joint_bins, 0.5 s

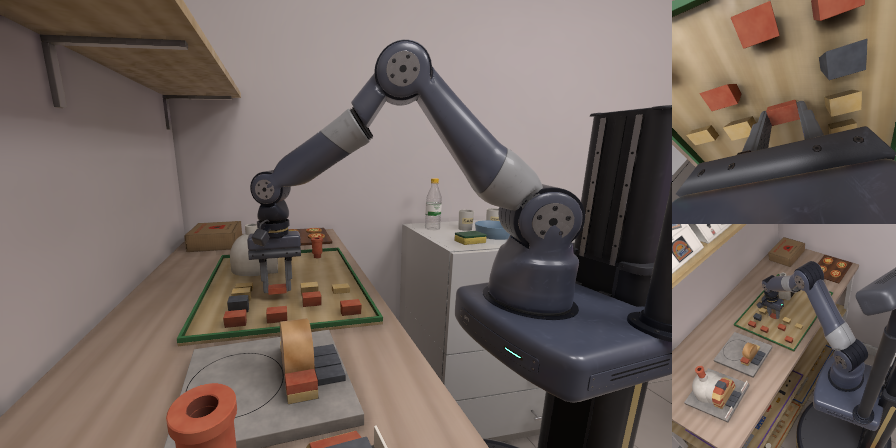R joints 26 50 73 0 57 -110, 532 -230 38, 0 0 -100, 99 -11 0, 39. Torso joints 516. Base. Camera 592 465 335, -27 -94 -22, -96 28 -1

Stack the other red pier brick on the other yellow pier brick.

88 105 157 129 122 161 77 128 128 128 128
